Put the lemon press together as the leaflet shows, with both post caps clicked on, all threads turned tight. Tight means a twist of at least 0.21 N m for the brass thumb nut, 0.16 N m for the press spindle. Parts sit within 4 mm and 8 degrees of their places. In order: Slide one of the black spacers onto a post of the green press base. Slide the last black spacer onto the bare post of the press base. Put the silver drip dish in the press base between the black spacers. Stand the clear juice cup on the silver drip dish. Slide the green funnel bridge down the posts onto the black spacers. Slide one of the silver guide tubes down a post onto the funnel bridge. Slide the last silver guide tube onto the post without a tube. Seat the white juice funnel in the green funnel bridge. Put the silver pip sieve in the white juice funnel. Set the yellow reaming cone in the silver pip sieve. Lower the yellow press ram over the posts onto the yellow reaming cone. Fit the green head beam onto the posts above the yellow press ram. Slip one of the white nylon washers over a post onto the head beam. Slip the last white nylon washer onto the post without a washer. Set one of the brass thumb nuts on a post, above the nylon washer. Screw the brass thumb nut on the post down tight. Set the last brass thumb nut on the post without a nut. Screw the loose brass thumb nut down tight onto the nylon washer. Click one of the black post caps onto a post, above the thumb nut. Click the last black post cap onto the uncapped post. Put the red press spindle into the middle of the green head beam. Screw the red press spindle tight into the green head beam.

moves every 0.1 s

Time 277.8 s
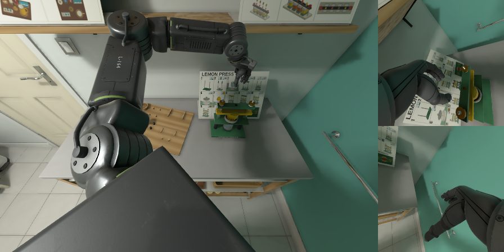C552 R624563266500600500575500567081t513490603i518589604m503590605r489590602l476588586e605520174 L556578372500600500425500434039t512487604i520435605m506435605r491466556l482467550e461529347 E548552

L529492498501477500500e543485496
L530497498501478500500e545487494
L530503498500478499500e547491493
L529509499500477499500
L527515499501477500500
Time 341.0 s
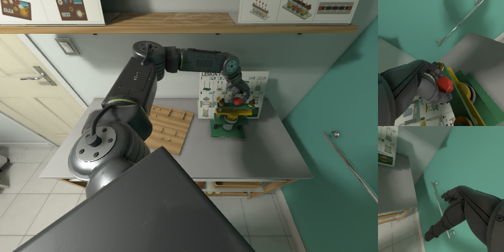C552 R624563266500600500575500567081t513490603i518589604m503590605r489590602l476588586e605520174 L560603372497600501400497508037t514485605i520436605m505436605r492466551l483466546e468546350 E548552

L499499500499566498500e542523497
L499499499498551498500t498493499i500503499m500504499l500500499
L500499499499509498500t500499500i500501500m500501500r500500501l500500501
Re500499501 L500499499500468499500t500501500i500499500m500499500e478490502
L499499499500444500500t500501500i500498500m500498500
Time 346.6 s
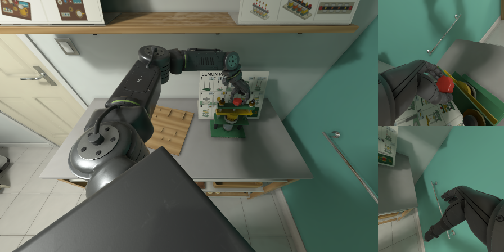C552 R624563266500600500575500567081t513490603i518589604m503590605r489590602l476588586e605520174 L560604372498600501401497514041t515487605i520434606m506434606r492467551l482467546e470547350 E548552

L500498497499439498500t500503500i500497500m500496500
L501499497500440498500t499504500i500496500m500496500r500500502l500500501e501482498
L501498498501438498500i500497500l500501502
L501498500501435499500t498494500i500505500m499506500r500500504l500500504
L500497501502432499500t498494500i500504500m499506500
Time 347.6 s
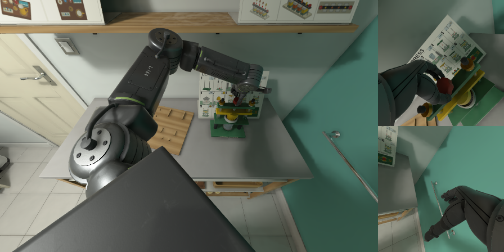C552 R624563266500600500575500567081t513490603i518589604m503590605r489590602l476588586e605519174 L560603372500600500478500402038t512487605i520436605m505436605r492467554l482467549e481538348 E548552

Lt502487498i500505500m500506499l501500498
L499500500500508500500m500506499r500500498l500500498
L499500500500530500500t501487498r500500498
L499500500499550500500r500500498l500500498
L498500499499563500500i499504499r500500498e464504504
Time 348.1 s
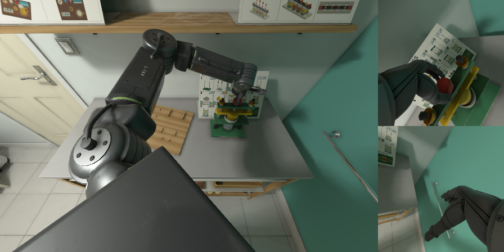C552 R624563266500600500575500567081t513490603i518589604m503590605r489590602l476588586e605520174 L561603372499600500451499413037t512487605i520437605m505437605r492467551l482467546e475539349 E548552

L498501499500566500500
L499500499500564499500r500499498l500499498
L499500500500561499500
L499500500500561499500
L499500500499563498500
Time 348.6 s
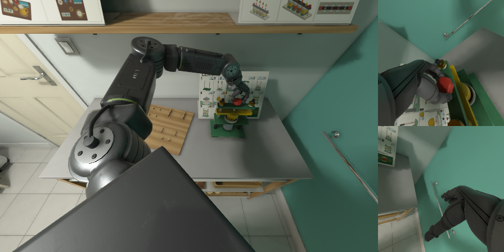C552 R624563266500600500575500567081t513490603i518589604m503590605r489590602l476588586e605520174 L560603372497600501401497490037t514486605i520436605m505436605r492466548l482466544e468544350 E548552

L499500499499566498500t497488498i500506499r500499499l500499499
L499500499498563498500t497491498i500505499m500505499
L500500498498527498500t499497500i500502500m500502500e521508497
L500500499499483499500t500501500i499500500m500499500r500501501l500501501
L499500499500450500500t500501500i499498500
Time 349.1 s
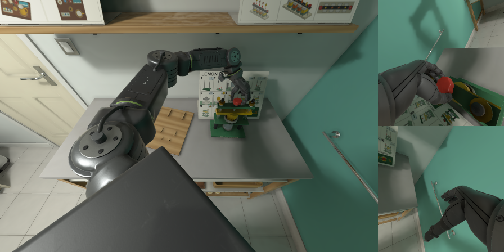C552 R624563266500600500575500567081t513490603i518589604m503590605r489590602l476588586e605520174 L560603371500600501414499551038t514487605i521436605m505436605r492465548l482465543e476551350 E548552

L498499499500438500500t500501500i499498500m500498500e467475501
L498498498500438499500t501502500i500498500m500497500
L499498497500440498500t501504500i500496500m500496500
L500499497500440498500e505486499
L501499499501437499500t500503500i500498500r500500501l500500501
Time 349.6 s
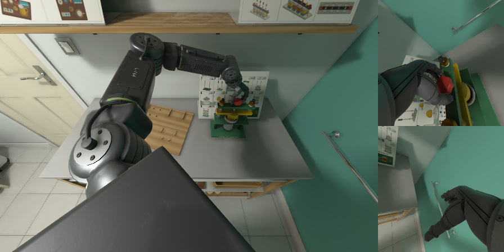C552 R624563266500600500575500567081t513490603i518589604m503590605r489590602l476588586e605520174 L560604371498600499410498456047t514490605i520430605m505431605r492466549l482466544e468541350 E548552

L501498501501434499500t498494500i500505500m500505500r500500507l501501506
L500498501502432499500t498494500m500505500e541496496
L500498500502444500500i500505500m500505500
L500498499502466500500t500498500i499500500m501500500l500500501
Lt502493499i500501500m500501500r499500499l500500499
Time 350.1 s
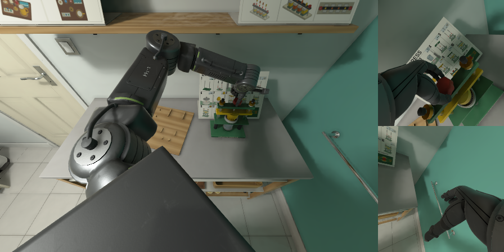C552 R624563266500600500575500567081t513490603i518589604m503590605r489590602l476588586e605520174 L560603372500600499475500403040t511488605i520435605m505436605r492466555l482467550e480539349 E548552

Lt502489498i500503499m500503499r500500497l500500498
L498500500t502488498i500504500m500504499
Lt502487498i500505500m500506499r500500498l501500498
L499500500500504501500t502481496i499508499m500509498r500500498l501500498
L499500500500514501500t503476494i499511498m500511497r500500498
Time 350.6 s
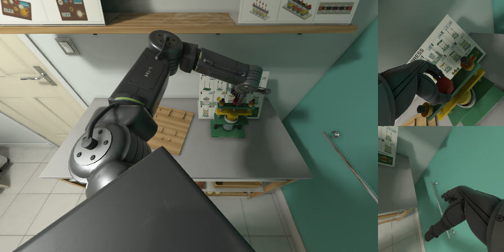C552 R624563266500600500575500567081t513490603i518589604m503590605r489590602l476588586e605520174 L560603372500600500477500403037t512486604i520437605m505437605r492466552l483467547e481539348 E548552

L499500500500522500500t503475494r500500498l500500498
L499500500500527500500t502474494i499511498m500511497r500500498l500500498
L499500500500528500500r500500498
L500500500500528500500t499474493r500500498l500500498e485499501
L500500499500528500500
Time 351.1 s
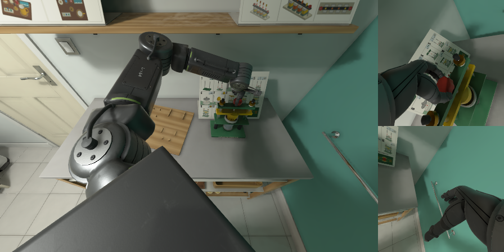C552 R624563266500600500575500567081t513490603i518589604m503590605r489590602l476588586e605520174 L560603372499600500443500418035t516485605i519437605m505438605r492466549l482467545e474540349 E548552

L500500499500529499500
L500500499500525499500t496475493r499499499l500499499
L500500499500519499500
L500499499500492500500t493475493
hold
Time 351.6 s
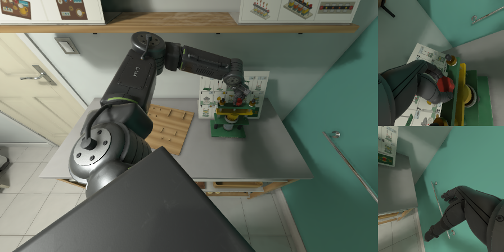C552 R624562266500600500575500567081t513490603i518589604m503590605r489590602l476588586e605519174 L561603372500600500423500436035t516485604i519437605m505438605r491466548l482466543e469540349 E548552

Lt493475493r500499499l500499500
hold
hold
L499499500t498487498i500506499m500506499
L499498500t501500500i500501500m500501500r500501500l500501500
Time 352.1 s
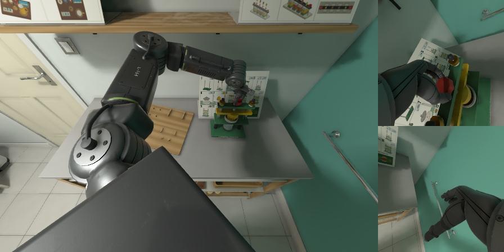C552 R624562266500600500575500567081t513490603i518589604m503590605r489590602l476588586e605519174 L560603372500600500429500429036t513486605i520437605m505437605r491465547l482465543e470540350 E548552

Lt500501500i500499500m500499500
Lt500501500i500498500m500498500
Lt499501500i500497500m500497500
L499497499t499502500i500497500m500497500
L499488499t499507500i500492500m500492500r500500503l501500503
L497477497500499500500t500506500i500494500m500494500
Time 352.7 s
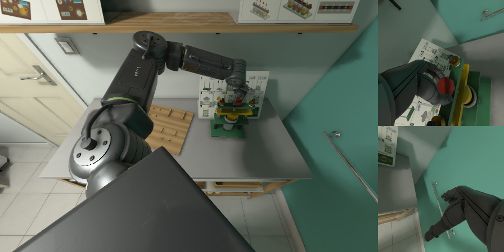C552 R624562266500600500575500567081t513490603i518589604m503590605r489590602l476588586e605519174 L560602372499600500429500429045t513491605i520432605m505433605r492466548l482466544e470540349 E548552

L491467488500495500500t500504500r500500506l501501505e493485498
L483464477500490500500i500498500m500497500e488482497
L476466467500485500500t500506500i500493500m500492500r500501503l500501503e486481496
L472470461500483500500t500512500i500488500m500487500r500500502
L471475461500484500500t500515499i500485499m500484500r500500502l500500501
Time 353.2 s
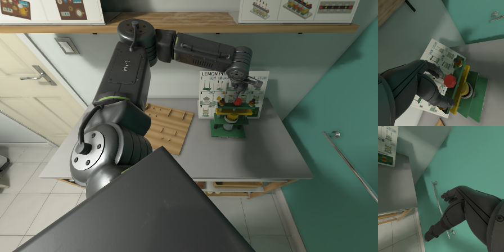C552 R624562266500600500575500567081t513490603i518589604m503590605r489590602l476588586e605520174 L554589364500600500439500421061t513497605i520424606m505424606r492466554l482467549e463533348 E548552

L473479463500486501500l500500501e490482495
L478485471499490501500i500495499e494477493
L484490478499493501500e497477493
L490494487e499485495
hold
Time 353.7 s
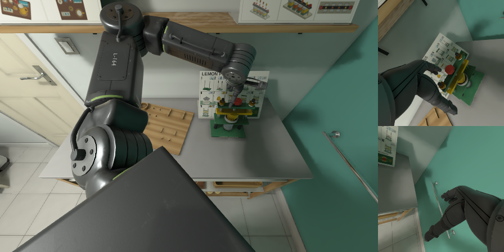C552 R624562266500600500575500567081t513490603i518589604m503590605r489590602l476588586e605519174 L545581350500600500453500412080t513510603i520411604m505410606r492466555l482468550e460525346 E548552

hold
hold
hold
hold
hold
